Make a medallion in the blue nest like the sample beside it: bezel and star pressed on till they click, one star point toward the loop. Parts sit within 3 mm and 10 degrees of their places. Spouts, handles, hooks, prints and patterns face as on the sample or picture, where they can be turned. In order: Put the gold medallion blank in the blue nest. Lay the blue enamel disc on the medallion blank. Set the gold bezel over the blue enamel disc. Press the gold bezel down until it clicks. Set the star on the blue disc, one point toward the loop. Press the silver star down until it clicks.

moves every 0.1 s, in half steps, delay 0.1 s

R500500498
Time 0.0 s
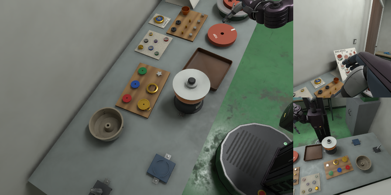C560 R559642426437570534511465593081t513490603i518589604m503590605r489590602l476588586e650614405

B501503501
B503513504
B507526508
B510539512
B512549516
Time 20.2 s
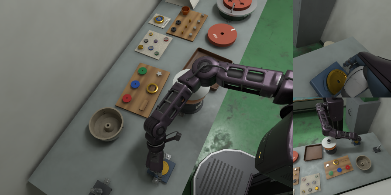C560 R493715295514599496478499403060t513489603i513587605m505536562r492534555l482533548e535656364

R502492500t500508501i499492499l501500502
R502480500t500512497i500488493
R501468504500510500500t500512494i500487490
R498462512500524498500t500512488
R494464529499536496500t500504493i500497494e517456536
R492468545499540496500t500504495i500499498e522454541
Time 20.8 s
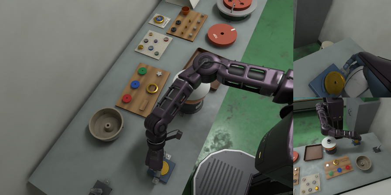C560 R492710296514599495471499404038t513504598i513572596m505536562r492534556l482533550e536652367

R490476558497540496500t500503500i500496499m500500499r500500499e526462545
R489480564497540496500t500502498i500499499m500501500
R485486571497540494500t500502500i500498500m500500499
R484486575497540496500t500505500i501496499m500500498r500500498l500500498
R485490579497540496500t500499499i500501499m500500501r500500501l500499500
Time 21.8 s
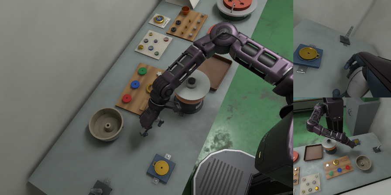C560 R485702331512597480417499444033t513508592i513570592m505537562r492534556l482533550e551640387

R483498585498540498500
R483500585498540498500
R483500585496540499500e520492515
R482502587496540499500e520492513
R482502587496540499500e515492510
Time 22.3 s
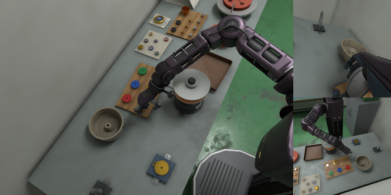C560 R480702352506596473403499476033t513508592i513570592m505537562r492534556l482533550e558638393

R483504583496540501500
R483504581496540501500
R485504581496540501500
R485504579496540501500
R484506577498540500500
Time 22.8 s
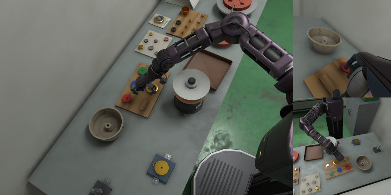C560 R475703373497595468400500510033t513508592i513570592m505537562r492534556l482533550e562638395

R484506573498540500500
R483508571496540503500
R485510565496540503500e494512497
R488514558496540503500e492518497
R488514544498538502500e493514495
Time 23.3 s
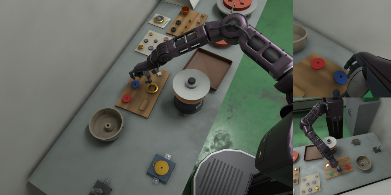C560 R471706391485594468410500543033t513508592i513570592m505537562r492534556l482533550e561639394

R492516527498534502500e491512495
R494510513498526502500e492512497
hold
hold
hold
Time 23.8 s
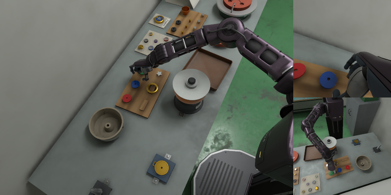C560 R468709399476593471423500564033t513508592i513570592m505537562r492534556l482533550e559642393

hold
hold
R501500496
hold
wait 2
R490508489
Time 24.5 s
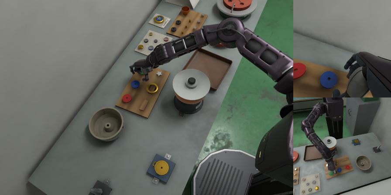C560 R468709398476593471423500563033t513508592i513570592m505537562r492534556l482533550e559642393

R481520480
R474530475
R477532477
R484530484500502500500
R493526491
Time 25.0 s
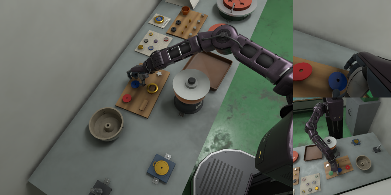C560 R464715394476593471423500563033t513508592i513570592m505537562r492534556l482533550e555646390

R499514496
hold
hold
R500498498
hold
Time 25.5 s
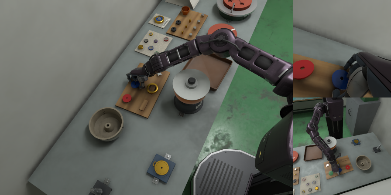C560 R463718394476593471423500564033t513508592i513570592m505537562r492534556l482533550e553649389

hold
Rt500505498i500495499
hold
hold
Rt501505500i501495500
Ri501495500
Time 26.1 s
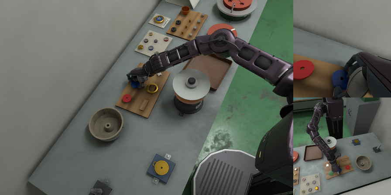C560 R463718394476593471423500564026t513513590i513566592m505537562r492534556l482533550e553649388

Rt500502500i500499500
Ri500498499m500500499r500500499l500500499
Ri500497499m500500497r500500497l500500498
R501492496502498500500t500502499
R503476492m500500497l500500498
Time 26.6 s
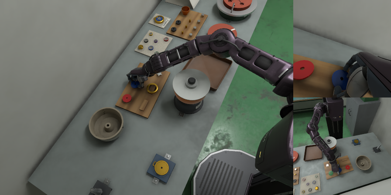C560 R463718394476593471423500564025t513513591i513564591m505537561r492534555l482533549e553649388

R507462475502496500500m500500498r500500498l500500498e514478512
R515456445502492498500
R523460418504488497500
R529468399504488497500
R531480389504490497500
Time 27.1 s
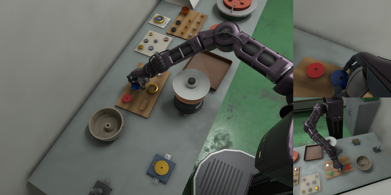C560 R466710385478593472420500560024t513514591i513564592m505537558r492534552l482533547e556643391

R533488386502490498500t500503499i501496499m500500499r500501499l501501499
R531492389502490498500
R531494391502490498500t500504499i501495499m500500498r500501498l500501498e484490486
R531496387502490498500t500503499i500496499
R533500386502490498500
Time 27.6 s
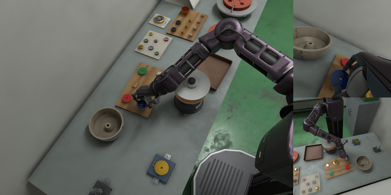C560 R474707358482594472415499553024t513514591i514564592m505537557r492535551l482534546e555640390

R533502386502490498500
R531504389504490497500m500500501r500500501l501500501e458502461
R531504387504490497500e456500456
R531506387504490497500e453504448
R533510386502490498500e454512446
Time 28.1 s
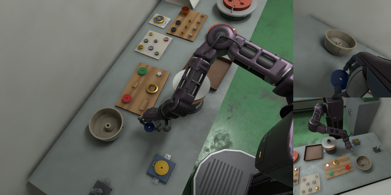C560 R482707331486595474411499546024t513514590i513564592m505537557r492535550l482534545e547640382

R531508387502490498500
R531512389502490498500
R530516395504488497500
R527520414504490499500e465518436
R518522439502490500500
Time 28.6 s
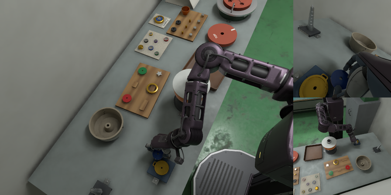C560 R490710304490596475408500538024t513514590i513564592m505537557r492535551l482534546e536644367

R509520464502494500500
hold
R501502496
hold
hold
hold
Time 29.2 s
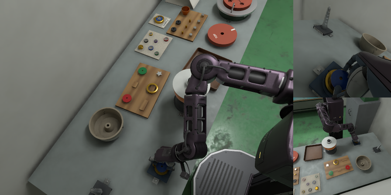C560 R492714296491597476406500534024t513514590i513564592m505537557r492535551l482534546e532646360

hold
R500500502
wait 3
R500504498506500497500
R500510498510500497500e497514492
R499512496e499524496
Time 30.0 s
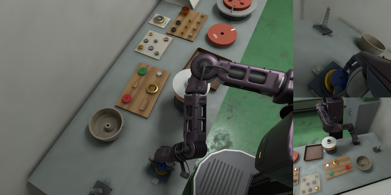C560 R492714296492597477406500534024t513514590i513564592m505537557r492535551l482534546e532646360

R499512496e502528502
R499508496498500500500e502518502
R499506496496500503500e503512504
R499502494494500503500
R499502496492500503500
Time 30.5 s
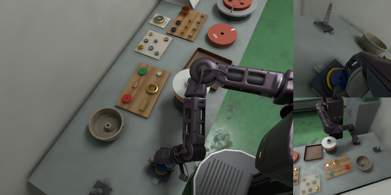C560 R492717296492597479406500534024t513514590i513564592m505537557r492535551l482534546e532651359

R502504498488500504500
R502504500485500506500
R502502502485500506500
R502502502486500504500
hold
